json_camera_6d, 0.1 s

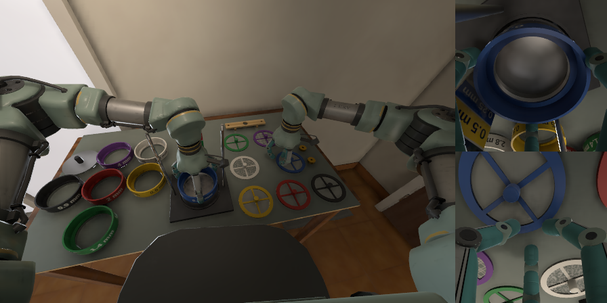R 205 24 656, 0 68 73, -78 46 -43, 30, tips 0 -23 147, 20 11 147, -20 12 147. L -96 92 532, 0 68 73, 24 71 -66, 119, tips 0 69 147, 58 -32 147, -58 -32 147. Base. Head -3 47. Camera 537, 0 -68 -73
{"right": {"position": [0.205, 0.024, 0.656], "rotation": [0.629, 0.568, -0.531, -0.778, 0.460, -0.428], "gripper": 0.030, "thumb": [0.000, -0.023, 0.147], "index": [0.020, 0.011, 0.147], "middle": [-0.020, 0.012, 0.147]}, "left": {"position": [-0.096, 0.092, 0.532], "rotation": [0.971, -0.174, 0.166, 0.240, 0.708, -0.664], "gripper": 0.119, "thumb": [0.000, 0.069, 0.147], "index": [0.058, -0.032, 0.147], "middle": [-0.058, -0.032, 0.147]}, "base": [0.000, 0.000, 0.000], "head": [-0.056, 0.816]}

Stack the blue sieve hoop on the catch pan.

{"right": {"position": [0.204, 0.006, 0.636], "rotation": [0.629, 0.568, -0.531, -0.778, 0.461, -0.428], "gripper": 0.030, "thumb": [0.000, -0.023, 0.147], "index": [0.020, 0.011, 0.147], "middle": [-0.020, 0.012, 0.147]}, "left": {"position": [-0.096, 0.092, 0.532], "rotation": [0.971, -0.175, 0.165, 0.240, 0.710, -0.662], "gripper": 0.104, "thumb": [0.000, 0.047, 0.148], "index": [0.027, -0.015, 0.146], "middle": [-0.027, -0.014, 0.146]}, "base": [0.000, 0.000, 0.000], "head": [-0.056, 0.816]}
